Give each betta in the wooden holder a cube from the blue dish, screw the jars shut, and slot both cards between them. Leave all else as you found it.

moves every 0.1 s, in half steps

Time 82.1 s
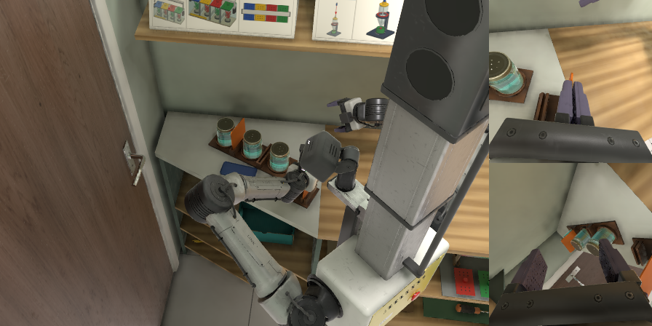C552 R570828557440564547530573439078e679805528 L550842514546549575585500448002e475775439

L484418518
L472416532
L462422545
L449438560
L436458572
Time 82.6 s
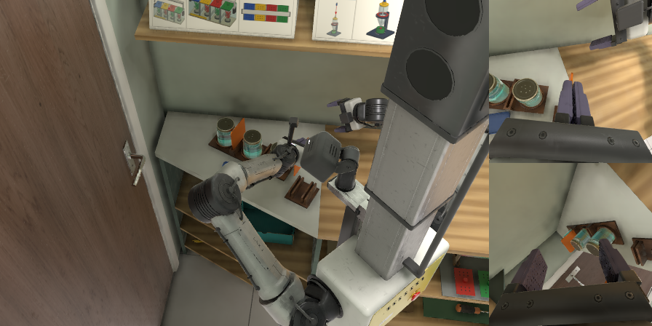C552 R570828557440564547530573439078e679805528 L542823524546549574585500448002e480761431

L426480585
L420494593
L419500595
L422504589
L435514574
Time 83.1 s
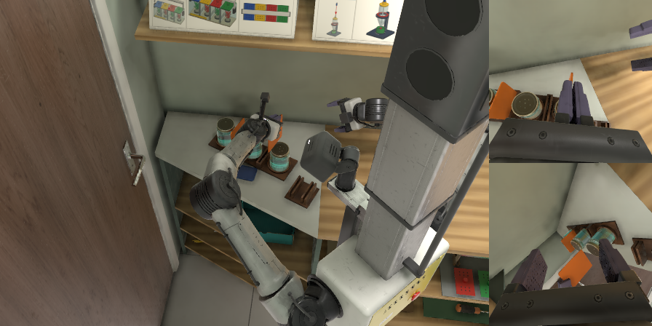C552 R570828557440564547530573439078e679805528 L519821549546549574585499448002e479770439

L452528554
L471546533
L486562517
L496572507
L499572501
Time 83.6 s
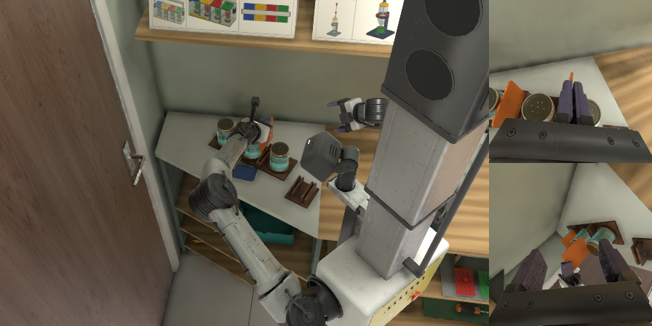C552 R570828557440564547530573439078e679805528 L513836556546548575585500448002e476784446

L500558500
L500538500
L500518500
hold
hold
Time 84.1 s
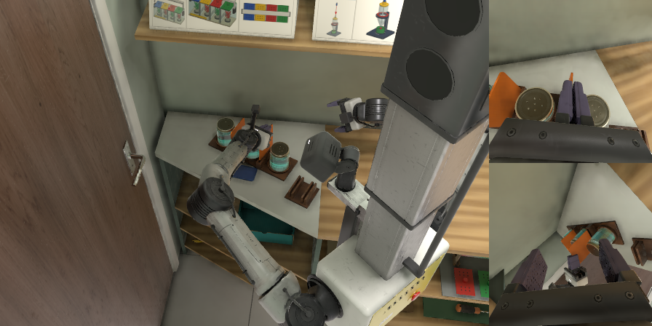C552 R570828557440564547530573439078e679805528 L513843556546548575585500448002e474790447

L500506500
L500512500
L500520500
L500524500
L501528499
